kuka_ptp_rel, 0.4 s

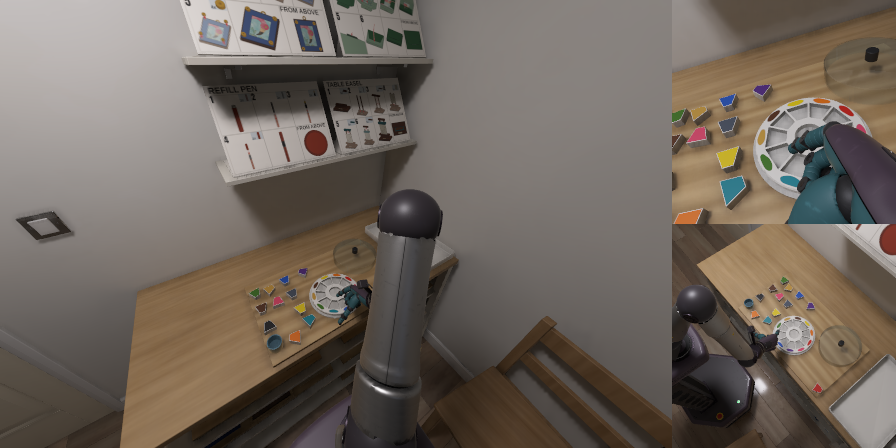R joints 44 38 -7 127 -83 -50 88, 410 -143 133, 24 67 -70, 87 -46 -15, 72, tips 15 -12 123, 15 105 124, 6 43 74, -10 40 67, -21 39 60. Torso joints 729. Base. Camera 17 107 831, 69 -41 -59, -51 -86 0

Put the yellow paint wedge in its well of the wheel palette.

PTP_REL {A1 -1.64, A2 0.50, A3 0.67, A4 -2.40, A5 -1.64, A6 0.79, A7 0.67}
GRIP(53.2)
SET_thumb({thumb_x 0.2, thumb_y 11.8, thumb_z 1.4})
SET_index({index_x 0.1, index_y -17.2, index_z 1.5})
